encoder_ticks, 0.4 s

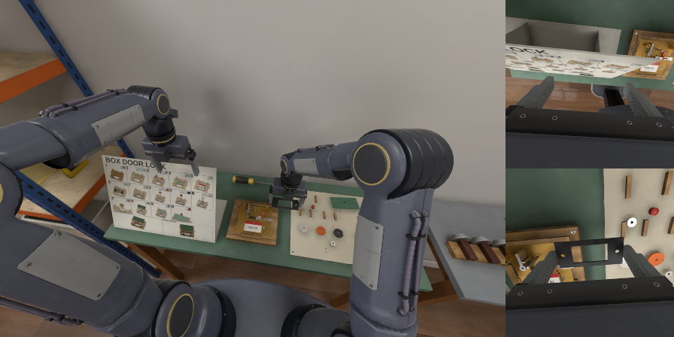R joints -32 45 -15 98 -12 45 29, 463 -58 952, 0 0 -100, -1 -100 0, 103. L joints 1 6 0 96 -21 78 3, 404 299 1152, 0 0 -100, 0 -100 0, 110. Torso joints 576. Base. Camera 51 12 1589, 66 10 -74, 14 -99 0
1688,2563,1875,3161,1914,2565,2383,103,2060,2121,2049,3144,1814,2932,2088,110,576,0,0,2048

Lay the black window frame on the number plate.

1540,2585,1891,3214,1939,2537,2529,94,2060,2121,2049,3144,1815,2932,2088,110,576,0,0,2048
